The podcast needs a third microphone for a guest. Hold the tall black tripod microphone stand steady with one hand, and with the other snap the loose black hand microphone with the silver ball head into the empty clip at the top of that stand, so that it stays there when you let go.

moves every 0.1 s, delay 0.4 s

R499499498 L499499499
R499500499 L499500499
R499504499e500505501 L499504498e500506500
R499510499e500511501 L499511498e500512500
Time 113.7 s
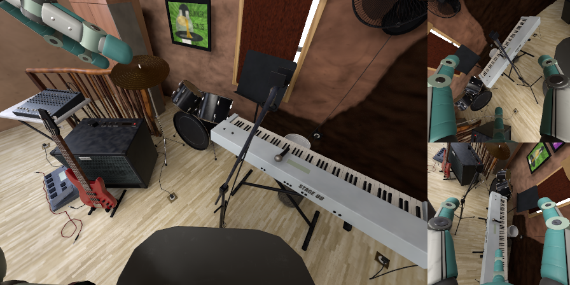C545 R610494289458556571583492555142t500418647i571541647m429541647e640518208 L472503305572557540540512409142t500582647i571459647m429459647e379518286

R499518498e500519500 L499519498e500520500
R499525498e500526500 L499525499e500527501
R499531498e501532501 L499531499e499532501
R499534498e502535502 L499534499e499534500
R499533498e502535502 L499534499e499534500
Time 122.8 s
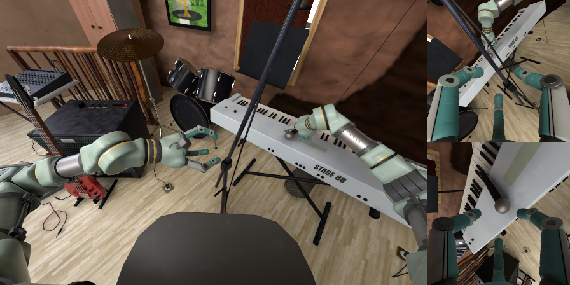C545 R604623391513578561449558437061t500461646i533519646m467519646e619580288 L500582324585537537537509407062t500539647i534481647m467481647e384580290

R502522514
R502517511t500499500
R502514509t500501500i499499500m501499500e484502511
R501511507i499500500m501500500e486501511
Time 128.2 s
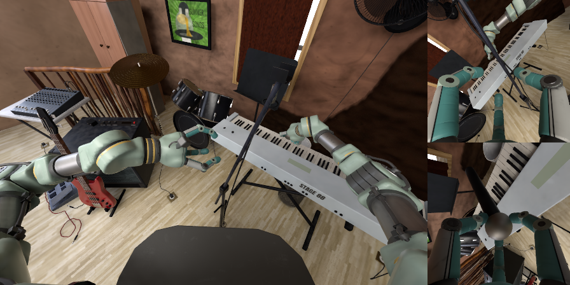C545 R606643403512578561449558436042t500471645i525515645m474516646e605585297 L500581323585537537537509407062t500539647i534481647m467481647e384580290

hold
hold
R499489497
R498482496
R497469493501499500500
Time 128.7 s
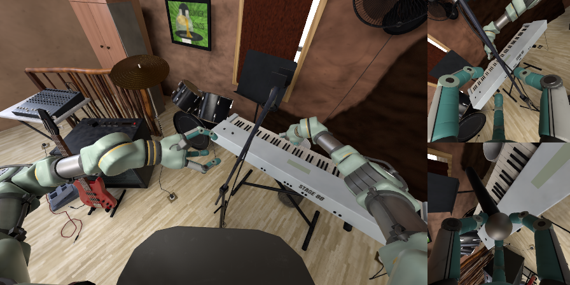C545 R606644403512578561449557436042t500471645i525515645m474516646e605586297 L500582323585537537537508407062t500539647i534481647m467481647e384580289

R496459491501498500500
R495447486501493499500t500541474i454472457m547471456
R492438482501488499500
R489432478501483499500
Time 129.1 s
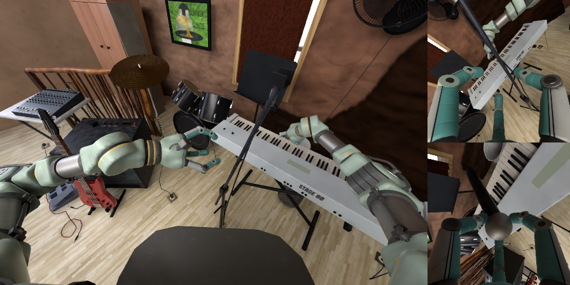C545 R606640402512578561449557436042t500471645i525515645m474516646e607585296 L500582323585537537537508407062t500539647i534481647m467481647e384580289

R486431474501479500500
R484432472501477500500
R483433470501476500500
R482434469502476500500
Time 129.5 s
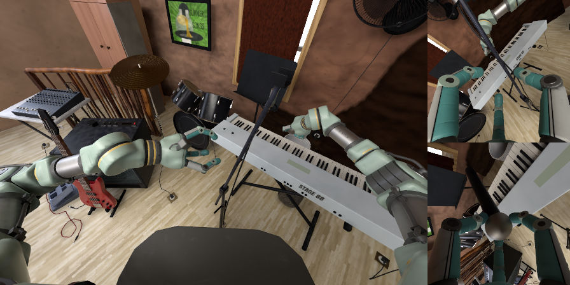C545 R604624398507578563455558432042t500471645i525514645m474515646e616577292 L500582323585537537537508407062t500539647i534481647m467481647e384580289

R481434468502475500500 L500499499
R480435467502475500500 L505501502
R479435466502475500500 L512504505
R478436466502475500500 L522508509
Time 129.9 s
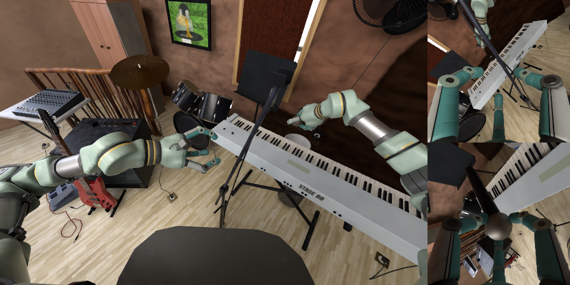C545 R598604390492577563473559424042t500471645i525514645m474515646e625568286 L500582323585537537537508407062t500539647i534481647m467481647e383580290

R478436465502476500500 L530512513
R478437465501475500500 L535514515
R478438465501475500500 L537515516
R477438464501475500500 L538515516
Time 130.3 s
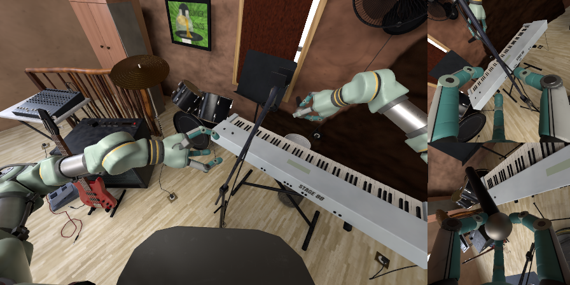C545 R592584380476576560493561421042t500471645i525514645m474515646e631560281 L503583325585537537537508407062t500539647i534481647m467481647e387582292

R476439463502475501500 L536515516t500496500i496502500m504502500
R476439462502475501500 L533513513t500495500
R475440462502475501500 L527511510t500495500i495502500m504503500
R475442462502475500500 L522508507t500499500i499500500m501501500
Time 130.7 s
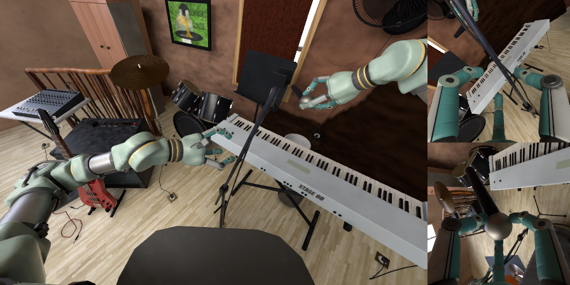C545 R585566369461576552514561422042t500471645i525514645m474515646e633551279 L514588330585537537537508407062t500539647i534481647m467481647e398588298

R473444462502475500500 L517507506t500496499i495503499m505503499
R473447461502475500500 L514505504t500497500i498501500m502501500
R472450460502475500500 L510503503t500497499i496503499m504502499
R472454460502475500500 L507501501t500499500i500500501m500500501
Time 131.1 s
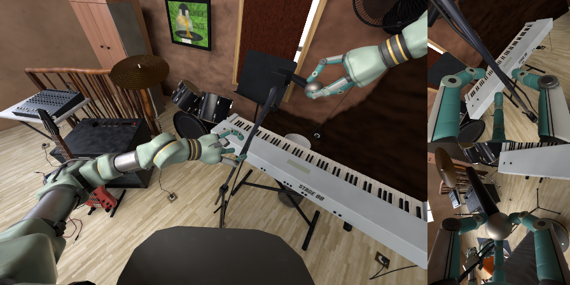C545 R577548358448574541534563430042t500471645i525514645m474515646e632543279 L524592334585537537537508407052t500534647i530483647m470483647e407592302

R472458459501476500500 L503500500t500498499i496502499m504502499
R470463457501479500500 Lt500498501i498501501m502501501
R470469456501483500500 Lt500497501i496502500m504502500
R471477458501488500500 Lt500497501i497502501m503502501
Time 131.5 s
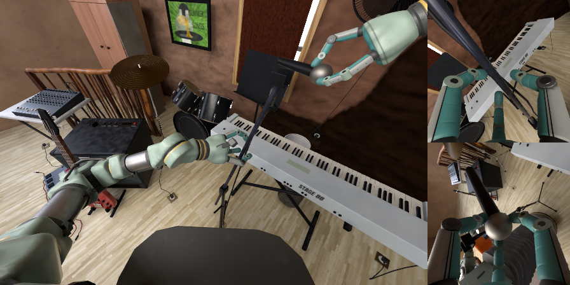C545 R569533345439574527551564442042t500471645i525514645m474515646e630534281 L528594336585537537537508407045t500531646i527485646m473485646e412594304

R474484462 Lt500495500i496503500m504502500
R478490468 Lt500495500i496503500m504502500
R482494474 Lt500495500i495503500m505503500
R486496479 Lt500495500i495503500m505503500
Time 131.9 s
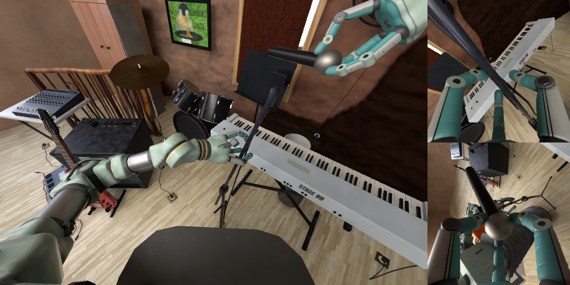C545 R561523332435574515562564454042t500471645i525514645m474515646e628529283 L528594336585537537537508407039t500528647i524486647m476487647e412594304

R489498484 Lt500495500i495502500m505503500
R492498489 Lt500495500i495503500m505503500
Lt500495500i495503500m505503500
Lt500495500i495503500m505503500
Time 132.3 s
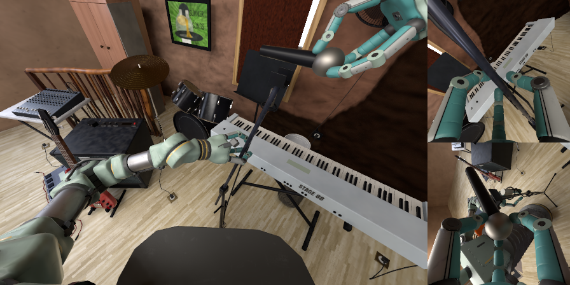C545 R555521324434574513563564456042t500471645i525514645m474515646e628528283 L528594336585537537537508407027t500522647i519490647m481489647e412594304

Lt500495500i495503500m506503500
Lt500499500i495503500m506504499
Li495503500m506504499
Lt500501499i494504499m506505498
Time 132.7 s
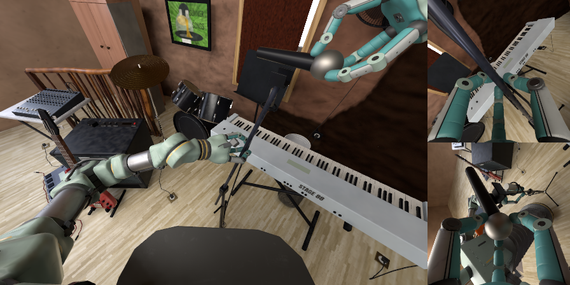C545 R553521321434574513563564456042t500471645i525514645m474515646e628529282 L528594336585537537537508407016t500517647i513493647m486492647e412594304

Li494504499m506505499
Lt500497499i497502498m503503498
R498498498 L498498497t500493497i495504496m505505496
Lt500490496i492506494m509507493
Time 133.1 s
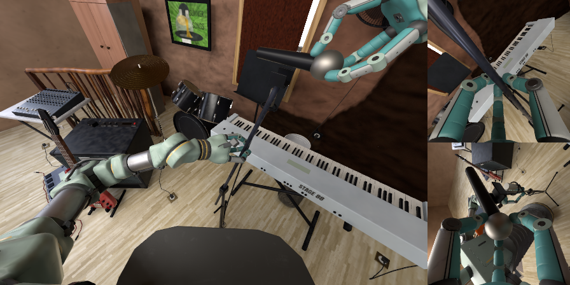C545 R553521321434574513563564456042t500471645i525514645m474515646e628529282 L528594336585537537537508407009t500517647i508495648m491493648e412594304

Lt500489495i490507493m511509492
Ri454471457m548472456 Lt500490496m510509493
Lt500491496
Li491508494
hold
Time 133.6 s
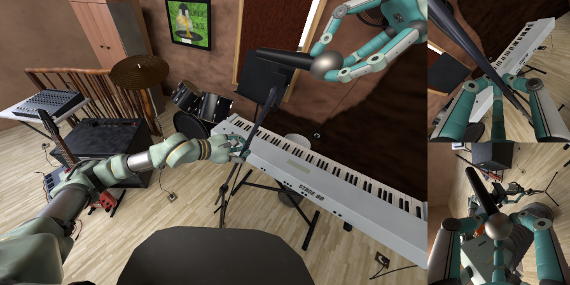C545 R553521321434574513563564456042t500471645i525514645m474515646e628529282 L528594336585537537537508407005t500515646i506496646m493494647e412594304

R498499499501499501500
R497503500501498502500
R497507500502497502500
R497510500
R498510499
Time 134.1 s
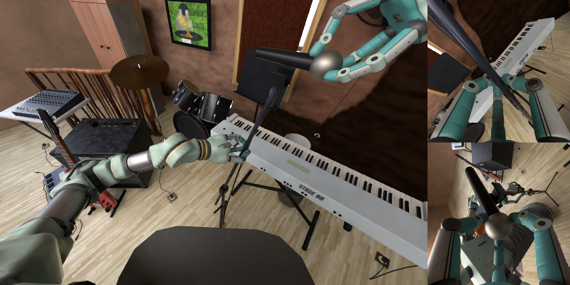C545 R553521321434574513563564456042t500471645i525514645m475515646e628529282 L528594336585537537537508407005t500515646i506496646m493494647e412594304

R498510498
R498509498 Li492508494m509510493
R498508498
R498506498
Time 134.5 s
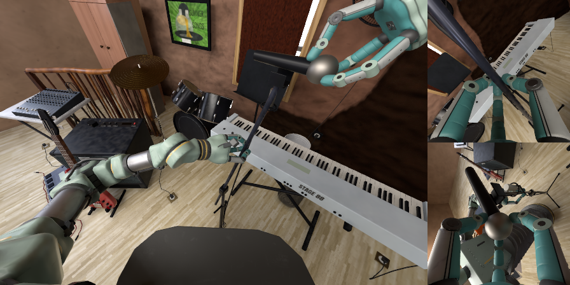C545 R552524322432573513563566458042t500471645i525514645m475515646e628532282 L528594336585537537537508407005t500515646i506496646m493494647e412594304

R498505498
R498504498500500500500
R498504498499500499500
R498503498498500498500
